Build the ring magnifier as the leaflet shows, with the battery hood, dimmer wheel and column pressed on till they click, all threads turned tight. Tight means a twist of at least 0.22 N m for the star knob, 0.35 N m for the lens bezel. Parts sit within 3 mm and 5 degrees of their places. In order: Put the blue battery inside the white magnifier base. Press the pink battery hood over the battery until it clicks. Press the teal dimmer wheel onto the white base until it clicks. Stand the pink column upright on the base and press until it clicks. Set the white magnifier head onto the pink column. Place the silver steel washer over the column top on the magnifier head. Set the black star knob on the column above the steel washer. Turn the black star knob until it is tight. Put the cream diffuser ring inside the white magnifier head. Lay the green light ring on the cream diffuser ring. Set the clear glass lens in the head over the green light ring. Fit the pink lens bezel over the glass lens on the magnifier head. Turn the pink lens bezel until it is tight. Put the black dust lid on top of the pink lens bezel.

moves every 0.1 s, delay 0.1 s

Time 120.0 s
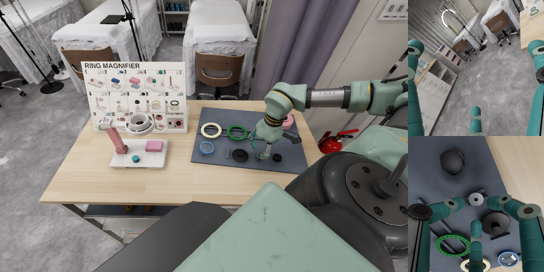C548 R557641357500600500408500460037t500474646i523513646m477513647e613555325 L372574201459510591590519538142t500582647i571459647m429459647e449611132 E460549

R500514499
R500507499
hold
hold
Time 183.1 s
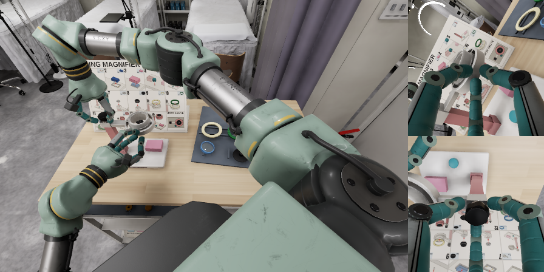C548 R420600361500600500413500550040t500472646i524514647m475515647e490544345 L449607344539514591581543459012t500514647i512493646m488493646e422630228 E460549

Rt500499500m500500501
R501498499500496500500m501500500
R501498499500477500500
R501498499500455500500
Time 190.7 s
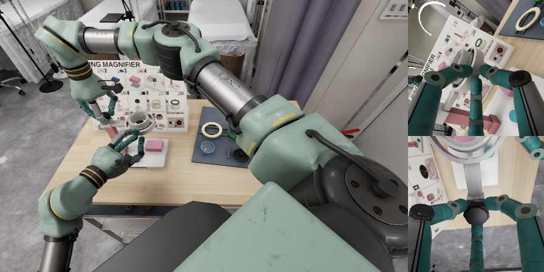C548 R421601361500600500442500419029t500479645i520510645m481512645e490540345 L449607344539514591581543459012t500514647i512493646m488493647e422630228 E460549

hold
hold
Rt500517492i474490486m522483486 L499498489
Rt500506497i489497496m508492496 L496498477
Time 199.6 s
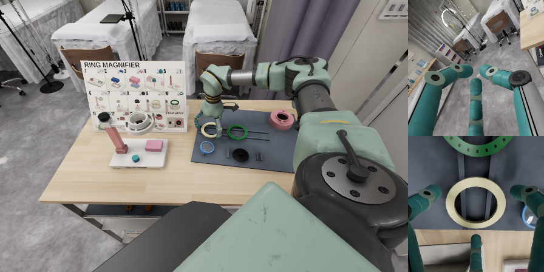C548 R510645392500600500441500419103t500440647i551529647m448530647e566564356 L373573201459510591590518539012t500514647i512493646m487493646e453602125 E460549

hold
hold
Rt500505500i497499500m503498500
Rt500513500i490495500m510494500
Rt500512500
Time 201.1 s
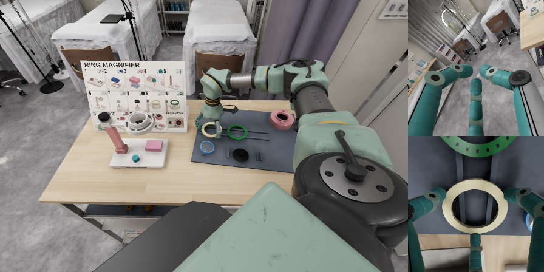C548 R510647392500600500441500419087t500447647i544524646m455524647e566565356 L373573201459510591590518539012t500514647i512493646m487493646e453602125 E460549

hold
R500495499
R500490499
R500483500
R500476499501500501500
R497463497505500505500
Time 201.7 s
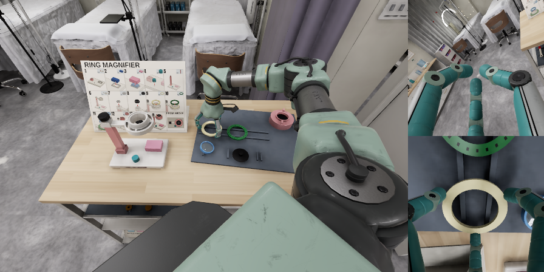C548 R510643392500600500441500419087t500447647i544524646m455524647e567563356 L373573201459510591590518539012t500514647i512493646m487493646e453602125 E460549

R494452494511500509500
R491450491517499515500
R487454489522499520500
R484461487524499523500
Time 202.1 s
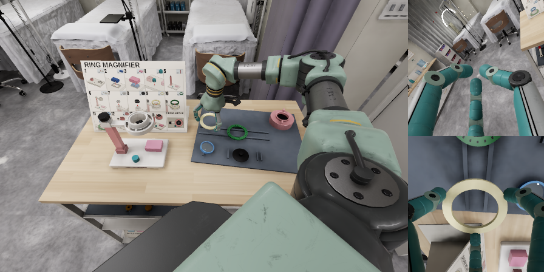C548 R507629391489598514441504419087t500447647i544524646m455524647e579558352 L373573201459510591590518539012t500514647i512493646m487493646e453602125 E460549

R481464486524499525500
R474462483522498526500
R467460480519497526500
R457457475511495520500
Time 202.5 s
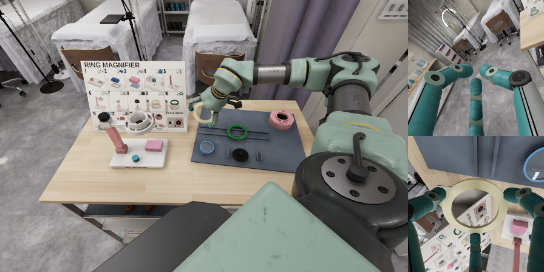C548 R497615386459581541440510420087t500447647i544524646m455524647e589557347 L372573201459510591590518539012t500514647i512493646m487493646e453602125 E460549

R450456473502495514500e483496511
R443457471496494508500e464494521
R441461471492494504500e453490525
R442468472488495495500
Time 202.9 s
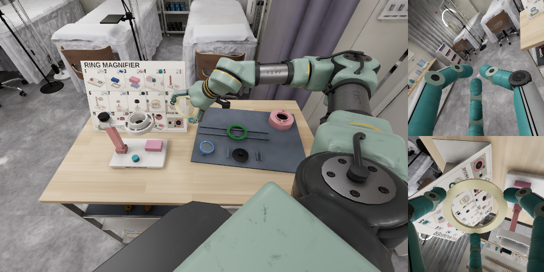C548 R479600377446575538444502417087t500447647i544524646m455524647e581555352 L372572201459510591590518539012t500514647i512493646m487493646e453602125 E460549

R446473474483496485500
R452478477481496477500
R457482479481497472500
R460486480482498470500
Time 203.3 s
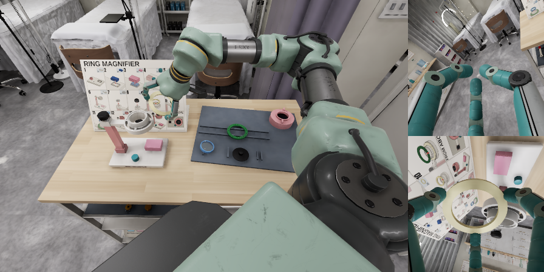C548 R464593370459589521447496415087t500447647i544524646m455524647e554546360 L373572201459510591590518539012t500514647i512493646m487493646e453602125 E460549

R461489480484499470500
R462495481487499474500
R465502482491499479500
R476510487495499487500
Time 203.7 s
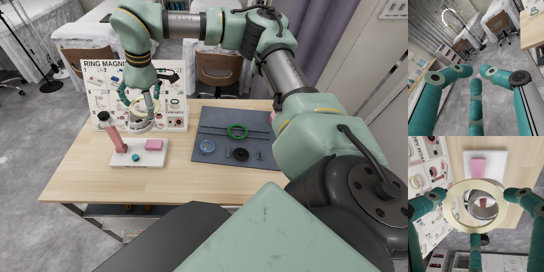C548 R452591363491600503448498415087t500447647i544524646m455524647e525536359 L373572201459510591590518539012t500514647i512493646m487493646e453602125 E460549

R487516493498500493500
R497514497
hold
hold
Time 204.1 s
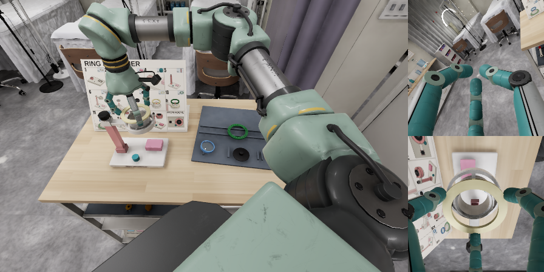C548 R447596360500600500448500415087t500447647i544524646m455524647e518537358 L373572201459510591590518539012t500514647i512493646m487493646e454602125 E460549

hold
hold
hold
R502499500
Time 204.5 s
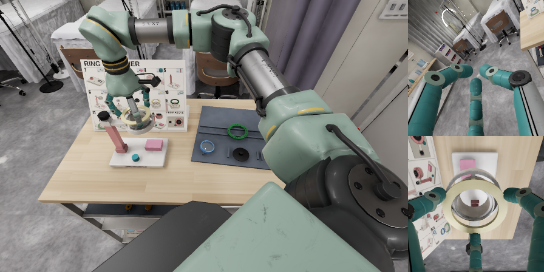C548 R447596360500600500448500415087t500447647i544524646m455524647e517538358 L373572201459510591590518539012t500514647i512493646m487493646e453602125 E460549

R503499501
hold
hold
hold
hold
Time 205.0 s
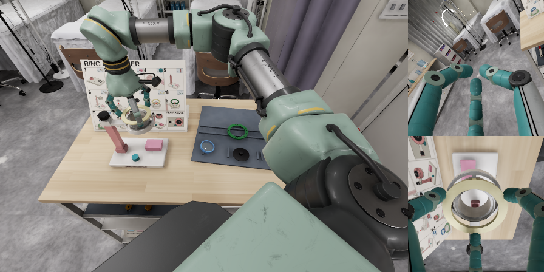C548 R447596361500600500448500415087t500447647i544524646m455524647e518538358 L373572201459510591590518539012t500514647i512493646m487493646e453602125 E460549

hold
R502500500501500500500
R502502500
R502503500
R502504500501500500500
R502505500
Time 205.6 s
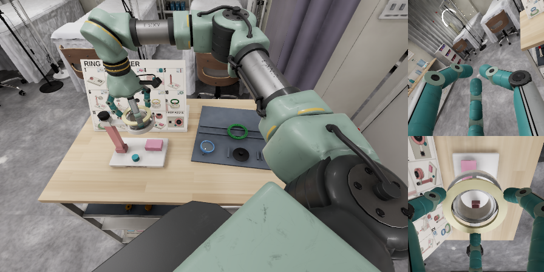C548 R447597361500600501448501415087t500447647i544524646m455524647e518538358 L373572201459510591590518539012t500514647i512493646m487493646e453602125 E460549

R501506500
R501506500
R501505500
R501505500
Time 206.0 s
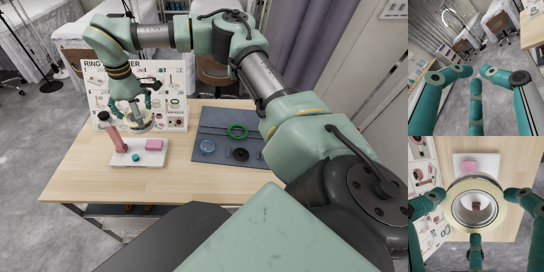C548 R447599361500600502448502415087t500447647i544524646m455524647e518540358 L373572201459510591590518539012t500514647i512493646m487493646e453602125 E460549

R502506500
R502506500
R502505499
hold
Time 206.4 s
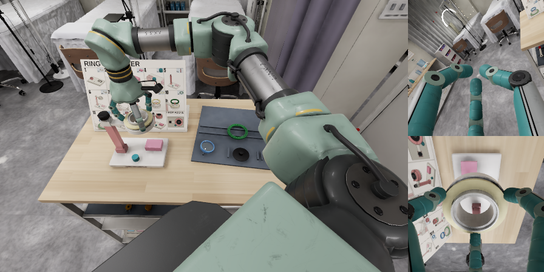C548 R447602361500600502448502415087t500447647i544524646m455524647e518541358 L373572201459510591590518539012t500514647i512493646m487493646e453602125 E460549

hold
R501499500i488495499m511493499
hold
hold
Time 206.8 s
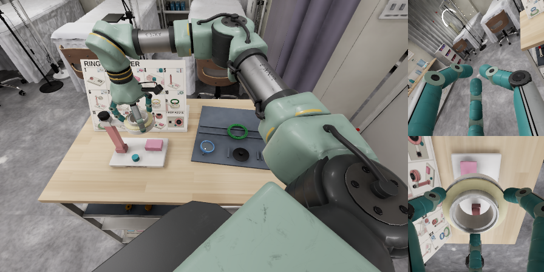C548 R447602361500600502448502415087t500447647i544525646m455524647e518541358 L373572201459510591590518539012t500514647i512493646m487493646e453602125 E460549

Rt500504500i494497500m506497500
Rt500501500i500499500m500501500
Rt500498500i501501500m499501500
Rt500497500i502501500m498502500
Rt500496500i503502500m497502500
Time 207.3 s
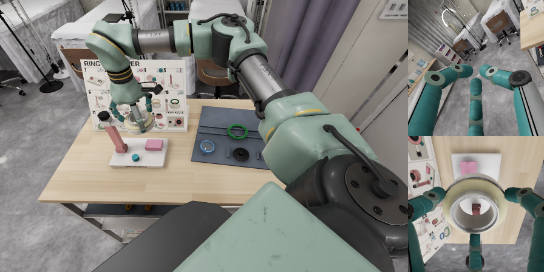C548 R447602361500600502448502415092t500444647i546526647m453525647e518541358 L373572201459510591590518539012t500514647i512493646m487493646e453602125 E460549

Rt500496500i506503500m496503500
Rt500498500i505503500
Ri503502500m498502500
hold
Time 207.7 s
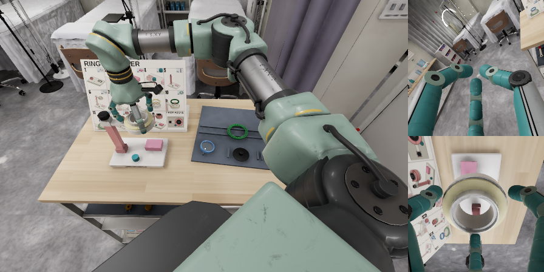C548 R447602361500600502448502415100t500442647i550528647m450529647e518541358 L373572201459510591590518539012t500514647i512493646m487493646e453602125 E460549

Rm500501500
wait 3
R501495500
R501491500
R501484499
R504478499500500501500
R517473503502500506500
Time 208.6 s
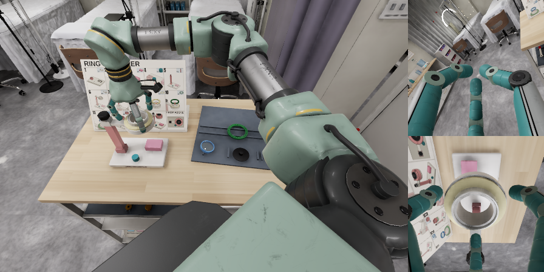C548 R447598361500600502448501415100t500442647i550528647m450529647e518539358 L373572201459510591590518539012t500514647i512493646m487493646e453602125 E460549

R532471508505500512500
R546480512509501520500
R553491514512501526500t500499500i501501500m499501500
R556501514516501530500
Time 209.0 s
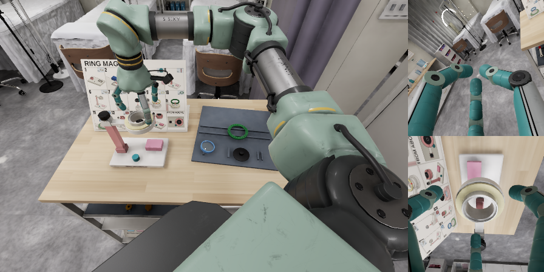C548 R457591364485598509448500415100t500442647i550529647m450529647e541540361 L373572201459510591590518539012t500514647i512493646m487493646e454602125 E460549

R556506513519501530500
R560510514521502527500
R565513515521503522500
R571516517517504512500
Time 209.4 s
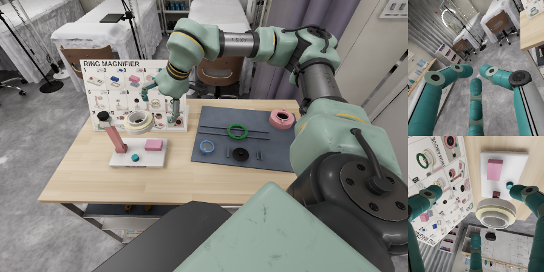C548 R475594370454584530446501416102t500441647i551529647m449529647e576551354 L373572201459510591590518539012t500514647i512493646m487493646e453602125 E460549

R573519518513505502500
R574522519509506495500
R572526520506506492500
R569528520500506487500
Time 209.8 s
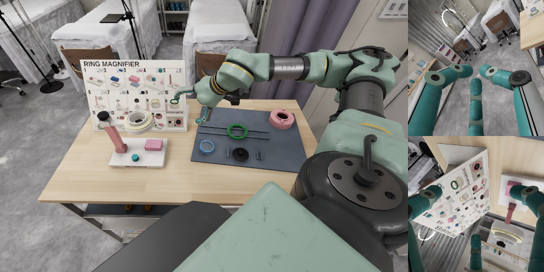C548 R502601378455577546441512420102t500441647i551529647m449529647e598553341 L372572201459510591590518539012t500514647i512493646m487493646e452602125 E460549

R566530520493505482500
R558530519484504478500
R550529517478503477500
R541530515473502478500
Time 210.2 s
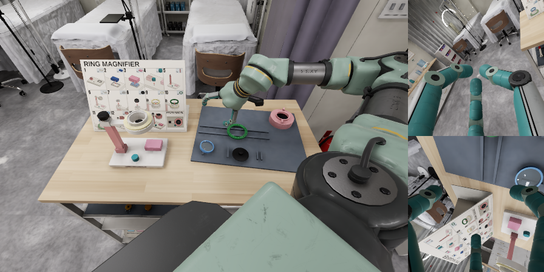C548 R521611384472588539440516422102t500441647i551529647m449529647e602552337 L372572201459510591590519539012t500514647i512493646m487493646e452602125 E460549

R536532513471501479500
R532536511474501483500e473505523
R528538508478501487500
R520534505487501492500
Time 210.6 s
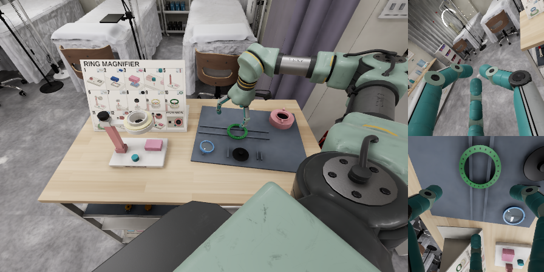C548 R534623387494599509441504419102t500441647i551529647m449529647e594554343 L372572201459510591590518539012t500514647i512493646m487493646e452602125 E460549

R511528502493500495500
R505518500
hold
hold
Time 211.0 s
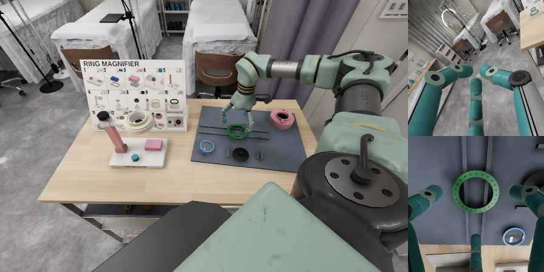C548 R538633388500600500441500419102t500441647i551529647m449529647e591556345 L372571201459510591590518539012t500514647i512493646m487493646e452602125 E460549

hold
R500499499
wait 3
R499498499
hold
hold
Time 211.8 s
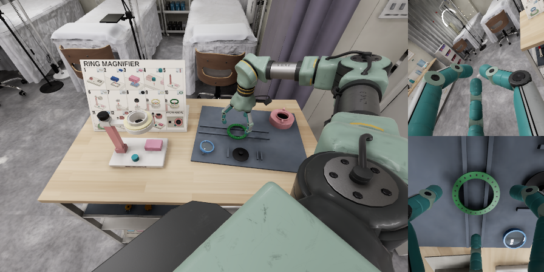C548 R538633388500600500441500419102t500441647i551529647m449529647e591556346 L372572201459510591590518539012t500514647i512493646m487493646e452602125 E460549

R500508499e497497502 Le503495502
R500517499
R500525498
R500529499
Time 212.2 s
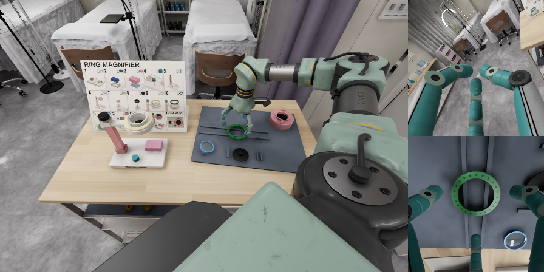C548 R538640388500600500441500419102t500441647i551529647m449529647e589558346 L372573201459510591590519539012t500514647i512493646m487493646e453602125 E460549

R500525499
R501519499
R501510499
hold
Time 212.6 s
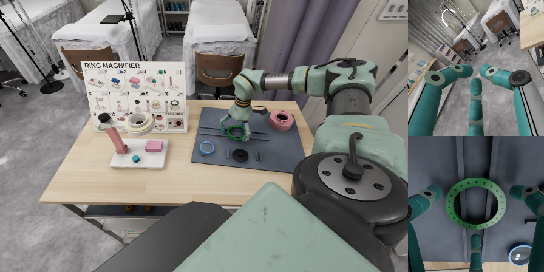C548 R538647388500600500441500419102t500441647i551529647m449529647e588561347 L372573201459510591590518539012t500514647i512493646m487493646e453602125 E460549

R500500499
Rt500505500i496498500m503498500
Rt500513500i490494500m510494500
Rt500512500i490494500m510494500
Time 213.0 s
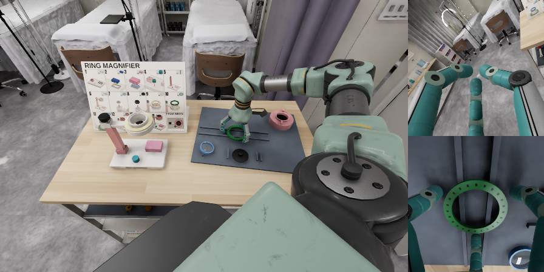C548 R538648388500600500441500419088t500449647i546526647m454526647e588561347 L372573201459510591590518539012t500514647i512493646m487493646e453602125 E460549

Ri490494500m510494500
Rt500495500i498499500m502499500
Rt500499499i493496499m507496499
Rt500505499i488494498m512494498
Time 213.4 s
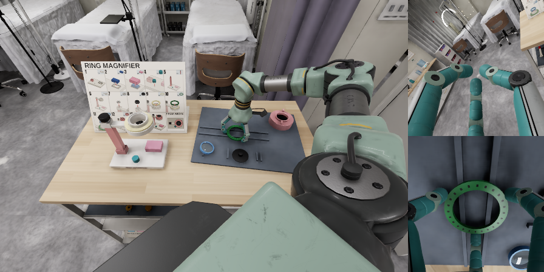C548 R538648388500600500441500419087t500447646i544524646m456525647e588561347 L372573201459510591590518539012t500514647i512493646m487493646e453602125 E460549

Rt500508499i486493498m514493498
Ri488494499m513494499
Rt500507500i488494499m512494499
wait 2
R500494499
R500489499
R500481499
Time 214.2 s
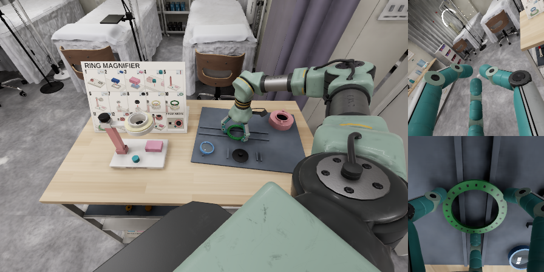C548 R538646388500600500441500419085t500448647i543524646m456524646e588560347 L372573201459510591590518539012t500514647i512493646m487493646e453602125 E460549

R499473498501500501500
R493458496507498504500
R485445493514495507500
R477442489522493512500
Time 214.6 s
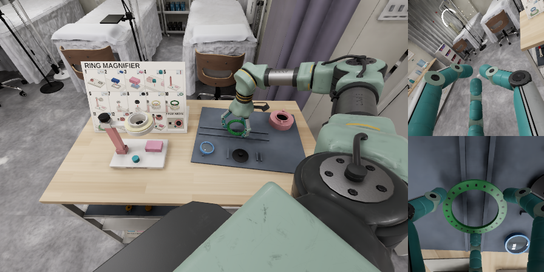C548 R534632387495599510444505418085t500448647i543524646m456524646e593556344 L372573201459510591590519539012t500514647i512493646m487493646e453602125 E460549

R471448487527493515500
R466455485530492519500
R461460484529491520500
R452461481525489520500
